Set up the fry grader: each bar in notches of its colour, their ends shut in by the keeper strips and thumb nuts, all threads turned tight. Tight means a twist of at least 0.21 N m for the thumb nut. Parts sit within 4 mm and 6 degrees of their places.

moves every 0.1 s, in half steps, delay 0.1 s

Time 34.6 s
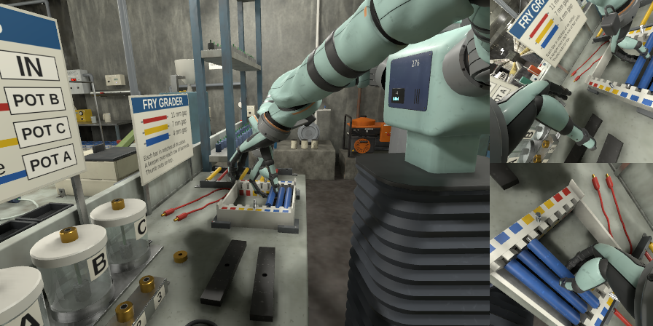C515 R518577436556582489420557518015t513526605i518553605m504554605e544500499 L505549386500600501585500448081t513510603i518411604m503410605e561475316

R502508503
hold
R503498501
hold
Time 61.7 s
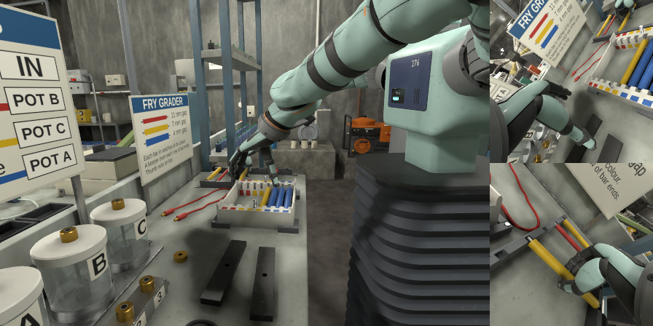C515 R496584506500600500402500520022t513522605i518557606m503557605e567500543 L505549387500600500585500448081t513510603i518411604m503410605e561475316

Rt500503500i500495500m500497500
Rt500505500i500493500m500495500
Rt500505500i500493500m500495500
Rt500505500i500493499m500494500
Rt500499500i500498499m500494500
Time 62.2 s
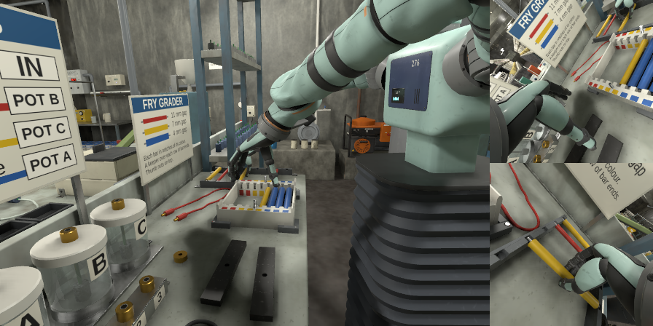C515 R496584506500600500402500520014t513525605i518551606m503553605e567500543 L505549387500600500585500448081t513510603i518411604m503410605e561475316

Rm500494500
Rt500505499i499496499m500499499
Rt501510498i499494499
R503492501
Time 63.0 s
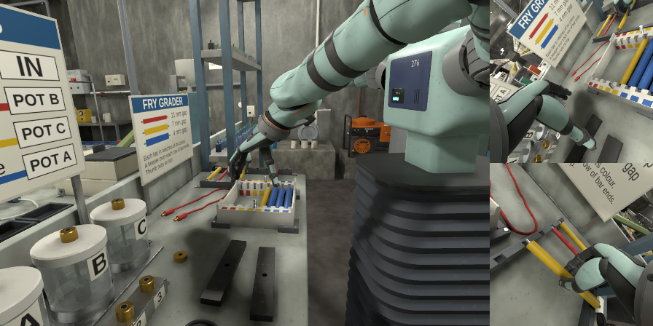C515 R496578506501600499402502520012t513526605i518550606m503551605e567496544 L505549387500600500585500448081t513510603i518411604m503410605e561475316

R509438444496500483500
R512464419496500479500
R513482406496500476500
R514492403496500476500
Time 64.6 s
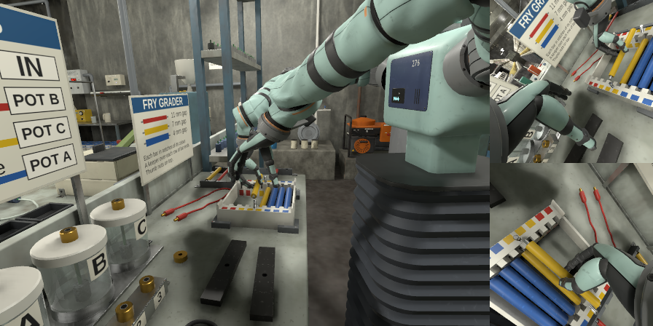C515 R507571438556582489420557517012t513526605i518550606m504551605e543496497 L505549386500600501585500448081t513510603i518411604m503410605e561475316

hold
hold
R501496502
hold
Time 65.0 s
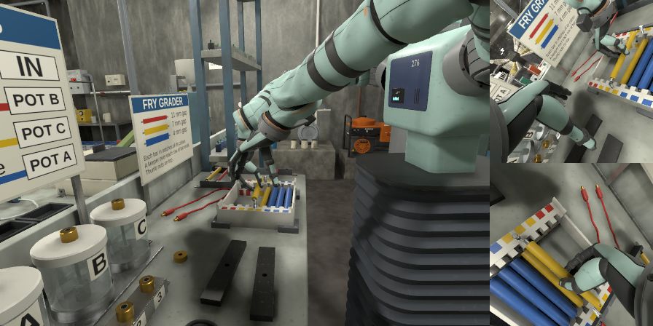C515 R507573438556582488420558517012t513526605i518550606m504551605e543497497 L505549387500600500585500448081t513510603i518411604m503410605e561475316

R501500502500502500500
R499508503500506500500
R498512501502508499500
R498514501
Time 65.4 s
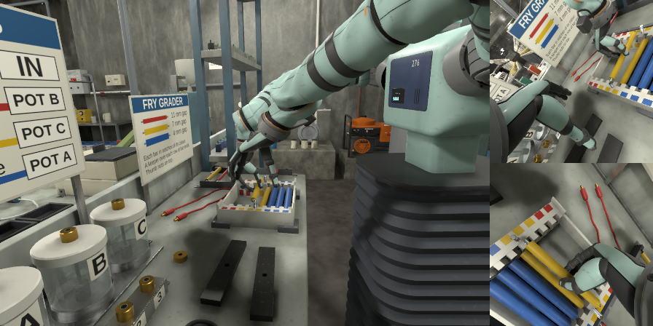C515 R507574438556582487420558518012t513526605i518550606m504551605e543498497 L505549386500600501585500448081t513510603i518411604m503410605e561475316

R501516502
R503516501
R504516502
R502516503
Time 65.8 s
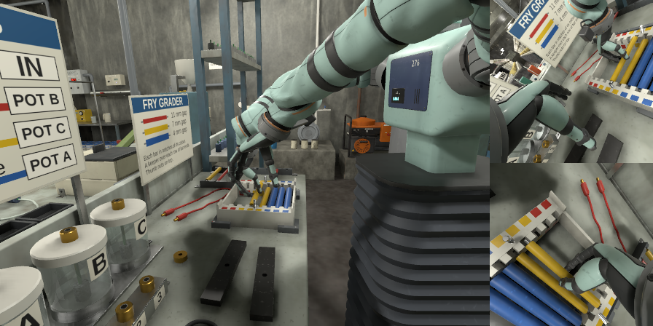C515 R506578438557581487421558521012t513526605i518550606m504551605e543501495 L505549386500600501585500448081t513510603i518411604m503410605e561475316

R501512502499500503500
hold
hold
hold
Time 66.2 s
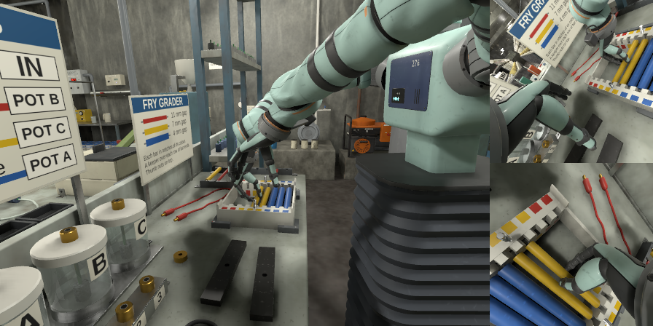C515 R506581438556582487421557520012t513526605i518549606m504551605e544503494 L505549387500600501585500448081t513510603i518411604m503410605e561475316

hold
hold
R503496505
hold
hold
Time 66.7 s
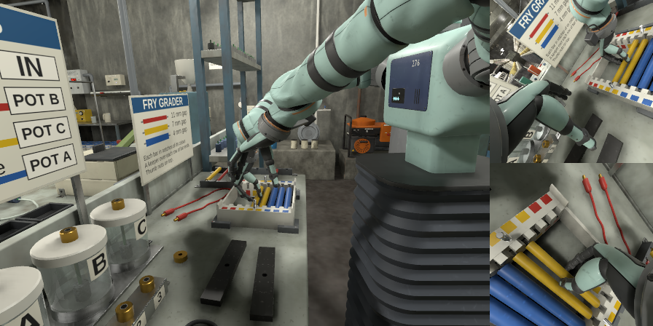C515 R506581438556582487421557520012t513526605i518549606m504551605e544502495 L505549386500600501585500448081t513510603i518411604m503410605e561475316

hold
Rt501504499i500497499m500499500
Rt500499500i500499500m500499500
R501496502i500501500m500501500
Rt500498500i500502500m500502500
Rt500498500i500503500m500503500
Rt500497500i500503500m500503500
Rt500498500i500505500m500503500
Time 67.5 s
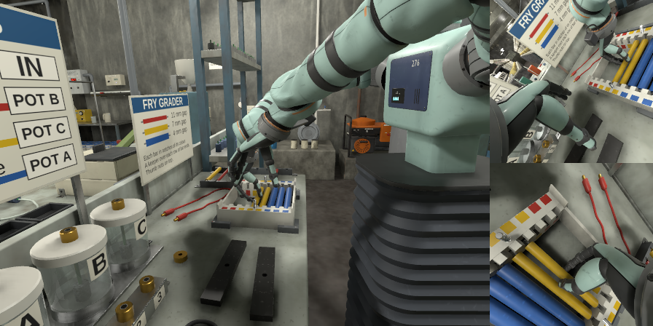C515 R506581438556582487421557520016t513523605i518552606m504553606e544502495 L505549387500600501585500448081t513510603i518411604m503410605e561475316

Rt500500499i500504499
Rt500501500
Ri500501499
hold
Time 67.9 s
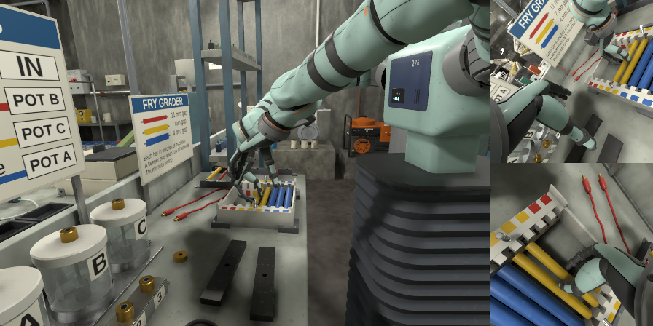C515 R506581438556582487421557520021t513522604i518556606m504555606e544502495 L505549386500600501585500448081t513510603i518411604m503410605e561475316

R502496503i500499500
R498480504
R493456504
R490436511500500504500
R487424525504498509500
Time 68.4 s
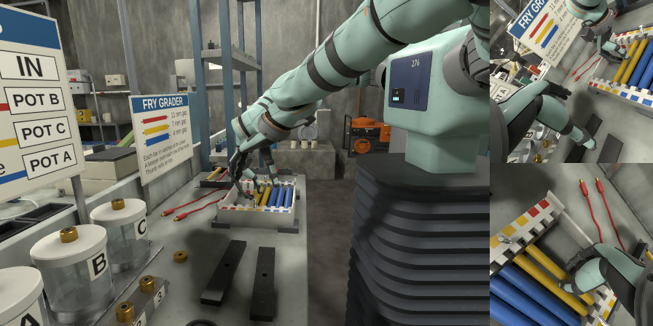C515 R505577439556582487420557520020t513523605i518555605m504556606e543500496 L505549387500600501585500448081t513510603i518411604m503410605e561475316

R480434546504498514500
R467466574504498517500
R458488589505500518500
R456496595503500519500
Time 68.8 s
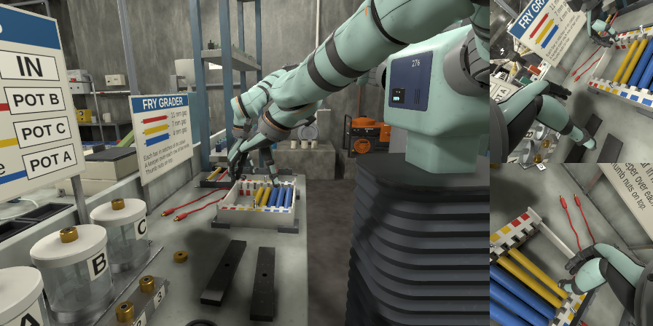C515 R499565449547588489415548521020t513523605i518555605m504556606e544491505 L505549386500600501585500448081t513510603i518411604m503410605e561475316

R455498596503498519500
R455496593506498520500
R457496592506498520500e515500538
R457496592506498520500
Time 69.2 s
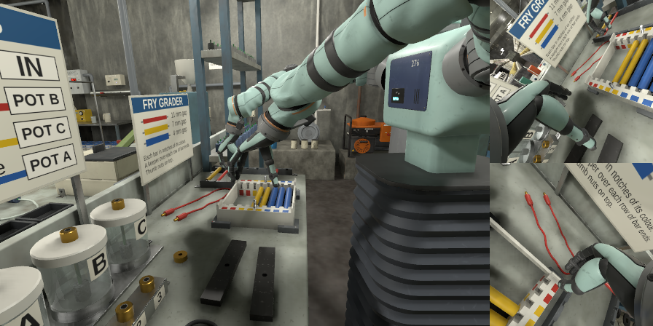C515 R488565470533594492409534521020t513523605i518555605m504556606e548491516 L505549387500600500585500448081t513510603i518411604m503410605e561475316

R457496592506498520500
R455496593503500519500
R455496593503500519500
R457498592506498520500
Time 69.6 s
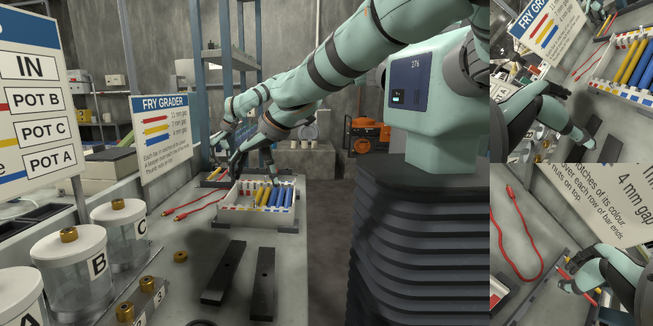C515 R477564490519598496404520521020t513523605i518555605m504556606e552493525 L505549387500600501585500448081t513510603i518411604m503410605e561475316

R460508585506498520500
R467528574505498518500
R478542550503500515500
R491548523502500511500
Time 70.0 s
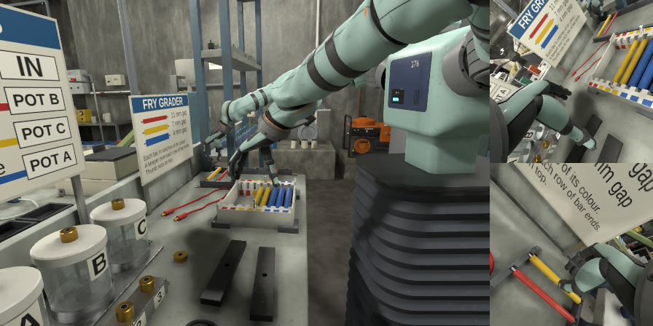C515 R467568509506600499402506520020t513523605i518555605m504556606e554498528 L505549387500600500585500448081t513510603i518411604m503410605e561475316

R499538506502500506500
R502516496
hold
hold
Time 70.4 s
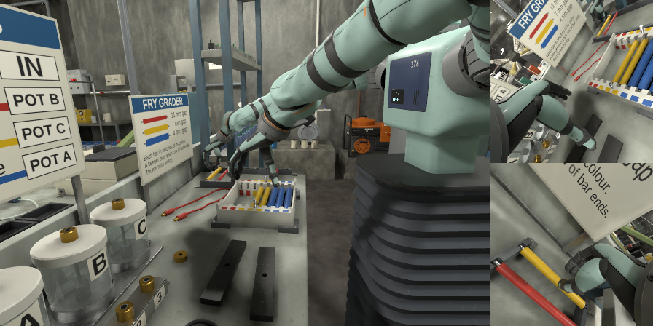C515 R465576512501600500402501520020t513523605i518555605m504556606e554503527 L505549387500600500585500448081t513510603i518411604m503410605e561475316

R503496501
hold
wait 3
R503496498
R505496497e496494493
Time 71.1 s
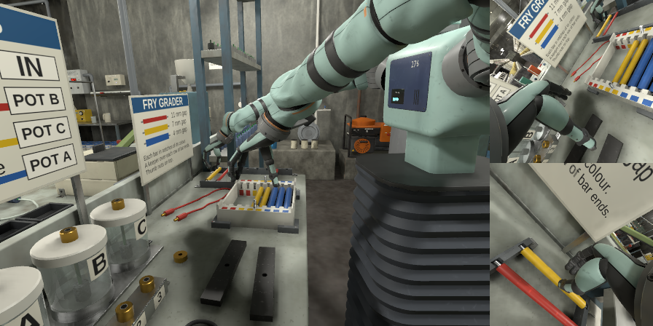C515 R465576512501600500402501520020t513523605i518555605m504556606e554503527 L505549387500600500585500448081t513510603i518411604m503410605e561475316

R503496498
hold
hold
R504514500t500499500i500502500m500502500
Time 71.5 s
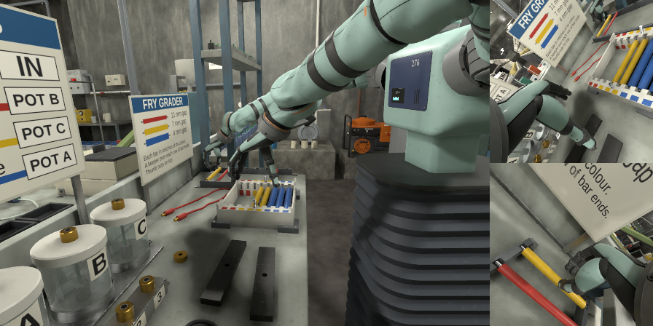C515 R465576512501600500402501520020t513523605i518555605m504556606e554502526 L505549387500600500585500448081t513510603i518411604m503410605e561475316

R506530498
R506534498
R503526501499500503500
R502514499
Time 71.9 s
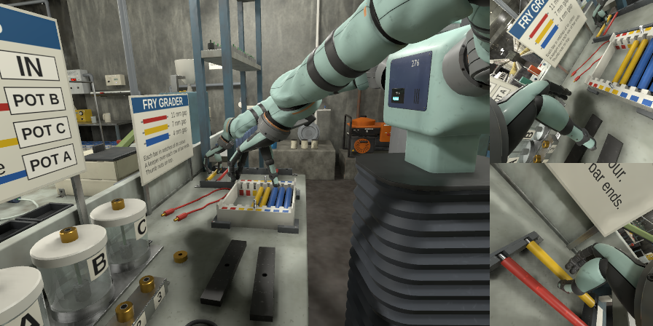C515 R466582512501600500402501520023t513522605i518557605m504557606e554506525 L505549387500600500585500448081t513510603i518411604m503410605e561475316

hold
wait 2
Rt500506500i500495500m500494500
hold
Rt500506500i500495500m500494500
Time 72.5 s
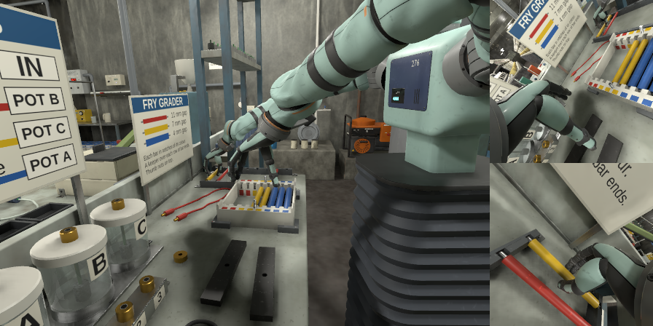C515 R465584512500600500402500520021t513523605i518556605m504557606e554508524 L505549387500600500585500448081t513510603i518411604m503410605e561475316

Rt500506500i500495500m500494500
Rt500501500i500495500m500499500
Rt500503499i500498500m500498499
Rt501508497i500497498m500497498
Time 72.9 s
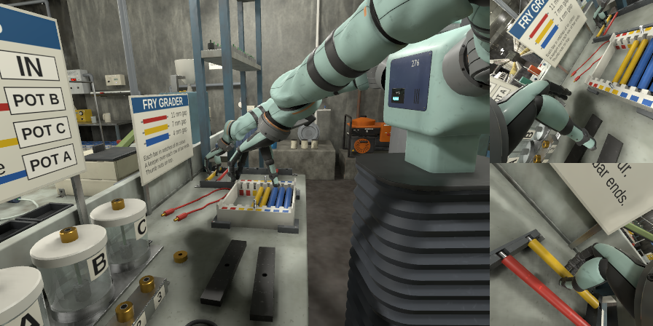C515 R465584512500600500402500520012t513526605i518551606m504551607e554508524 L505549387500600500585500448081t513510603i518411604m503410605e561475316

hold
R504482500t501509498i500496499m500496499
R504458500501500497500
R506434494500500496500
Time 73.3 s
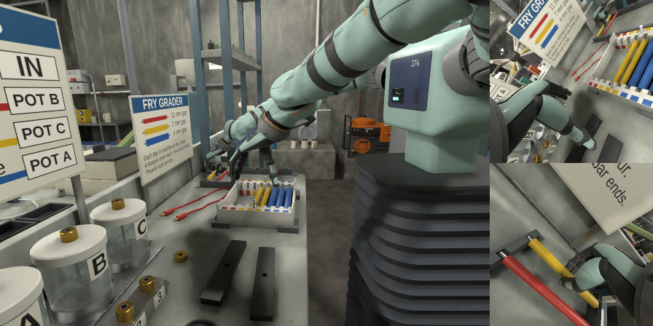C515 R465583512500600500402500520012t513527605i518552605m504552606e554507525 L505549387500600500585500448081t513510603i518411604m503410605e561475316

R511420481498500494500
R522428460498500489500
R533452433496500486500e492460495
R541474416496500483500
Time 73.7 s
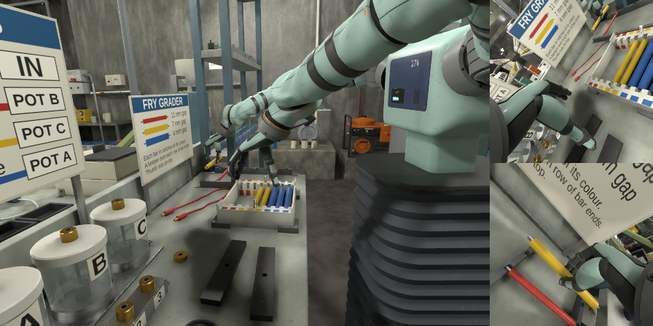C515 R468568508505600499402505520011t513527605i518552606m504551606e555498528 L505549387500600500585500448081t513510603i518411604m503410605e561475316

R544490410496500483500
R545496407496500483500
R546498409496500483500
R544498410496500483500
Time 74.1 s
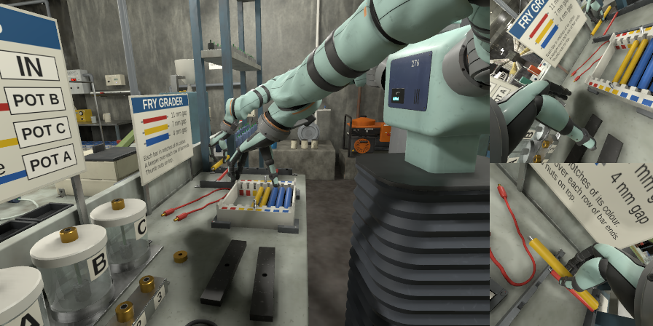C515 R477565488517599496404517520011t513527605i518552606m504551606e552493525 L505549387500600500585500448081t513510603i518411604m503410605e561475316

R545498411496500483500
R544496410497500485500
R544496410496500486500
R545498411495500484500e479498449
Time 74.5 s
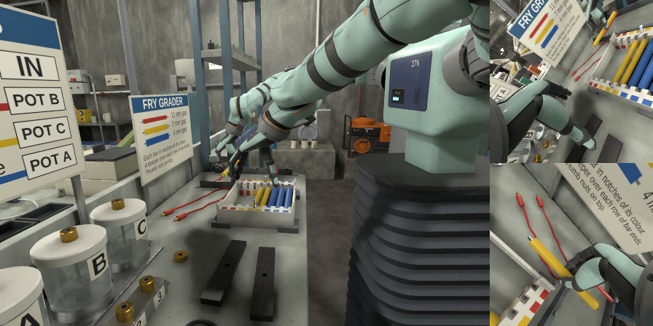C515 R487565468528596494406529520011t513527605i518552606m504551606e548492516 L505549387500600500585500448081t513510603i518411604m503410605e561475316

R545498411496500483500e480498444
R542500414496500483500e484504442
R540508417496500486500e486512442
R532522439497500488500e491518449
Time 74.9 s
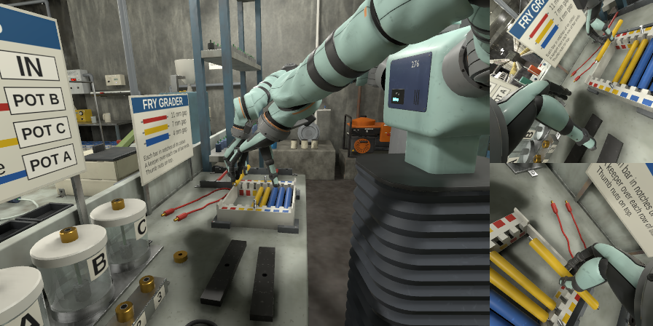C515 R497566448540591492411541519011t513527605i518552606m504551606e544491505 L505549387500600500585500448081t513510603i518411604m503410605e561475316

R518534469496498491500e495528467
R506528491e499528484
R504514502499500498500t499507498i499495498m500496498
hold
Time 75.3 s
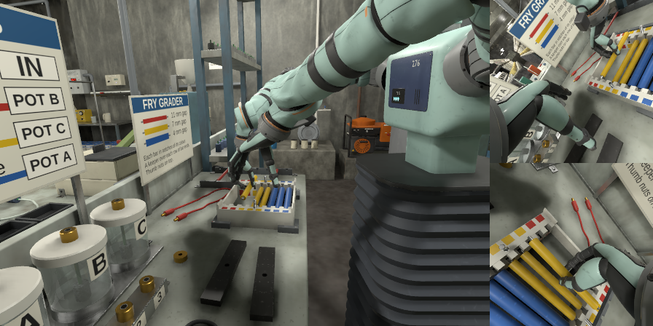C515 R502572439546588491414547518011t513527605i518552606m504551606e543496497 L505549386500600501585500448081t513510603i518411604m503410605e561475316

hold
hold
hold
hold
